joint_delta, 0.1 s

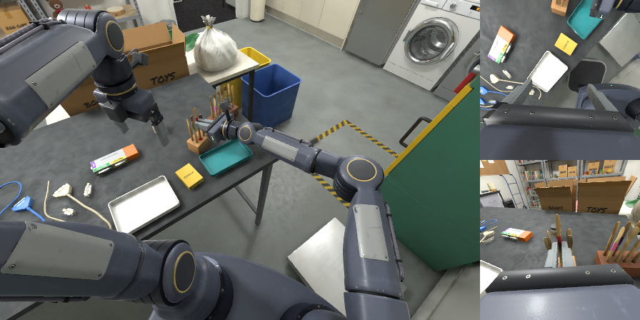R joints -12 89 59 62 -43 11 -39, 529 368 140, 19 94 -28, 98 -19 0, 7. L joints 15 -11 1 98 -19 89 -14, 299 377 300, 0 0 -100, 0 -100 0, 110. Torso joints 464. Camera 42 28 670, 57 22 -79, 35 -94 0

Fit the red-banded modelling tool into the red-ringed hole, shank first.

R503507502499498499495493
